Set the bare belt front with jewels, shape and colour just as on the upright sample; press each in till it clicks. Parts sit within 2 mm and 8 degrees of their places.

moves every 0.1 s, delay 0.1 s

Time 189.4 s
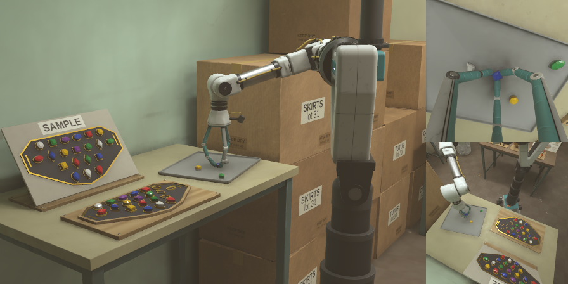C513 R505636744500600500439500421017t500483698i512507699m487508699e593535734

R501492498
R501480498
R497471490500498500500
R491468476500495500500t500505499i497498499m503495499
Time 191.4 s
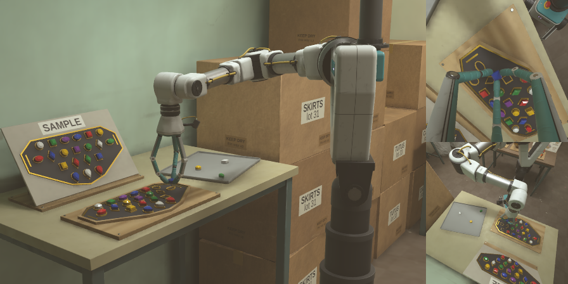C513 R466626659500600500481500402017t500483699i512506699m486507699e537543719

R492515478500493501500
hold
hold
hold
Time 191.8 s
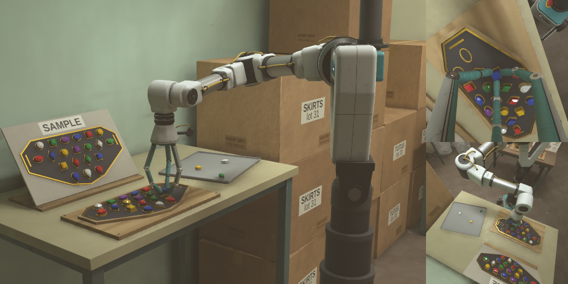C513 R463630652500600500489500401017t500483699i512506699m486507699e530546714

hold
R500503499500499500500
R500506499
R501508499
R501507499500499500500
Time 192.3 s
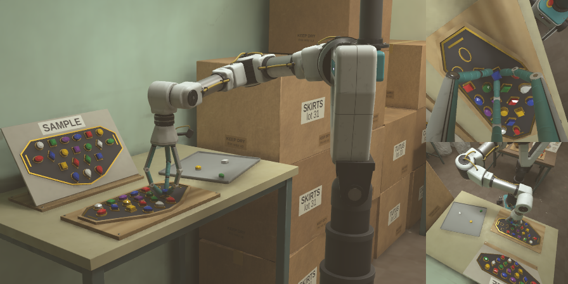C513 R463631652499600500490500401017t500483699i512506699m486507699e530547713

R501505499
hold
hold
hold
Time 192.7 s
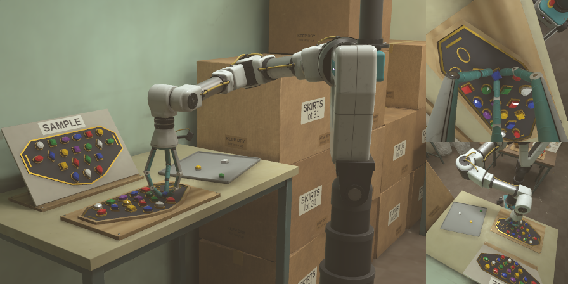C513 R463633652499600500491500400017t500483699i512506699m487507698e530547713

R501500499t500503499i499499499m503497499
R501499499t500501500i500501500m500500501
Rt500499500i501501500m499501500
R501497499t500499500i501501500m498501500
